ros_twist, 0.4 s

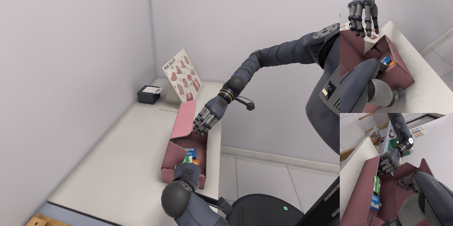R 442 -56 122, 56 23 -79, 6 95 31, 86, tips 15 -5 124, 21 95 127, 4 98 126, -12 99 122, -27 97 106. L 449 133 20, 1 -23 -97, 1 97 -23, 5, tips 16 -40 123, 21 -60 124, 5 -59 125, -12 -63 121, -28 -61 109. Base. Camera 413 461 543, 25 -79 -56, -96 -28 -4

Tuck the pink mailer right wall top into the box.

right_twist: {linear: {x: -0.004, y: -0.086, z: -0.006}, angular: {x: 0.10, y: 0.19, z: 0.22}}
right_gripper: {position: 0.087}
right_thumb: {thumb_x: 0.000, thumb_y: 0.000, thumb_z: 0.000}
right_index: {index_x: 0.000, index_y: 0.000, index_z: 0.000}
right_middle: {middle_x: 0.000, middle_y: 0.000, middle_z: 0.000}
right_ring: {ring_x: 0.000, ring_y: 0.000, ring_z: 0.000}
right_little: {little_x: 0.000, little_y: 0.000, little_z: 0.000}
left_twist: {linear: {x: 0.000, y: 0.000, z: 0.000}, angular: {x: 0.00, y: 0.00, z: 0.00}}
left_gripper: {position: 0.000}
left_thumb: {thumb_x: 0.000, thumb_y: 0.000, thumb_z: 0.000}
left_index: {index_x: 0.000, index_y: 0.000, index_z: 0.000}
left_middle: {middle_x: 0.000, middle_y: 0.000, middle_z: 0.000}
left_ring: {ring_x: 0.000, ring_y: 0.000, ring_z: 0.000}
left_little: {little_x: 0.000, little_y: 0.000, little_z: 0.000}
cmd_vel: {linear: {x: 0.000, y: 0.000}, angular: {z: 0.000}}
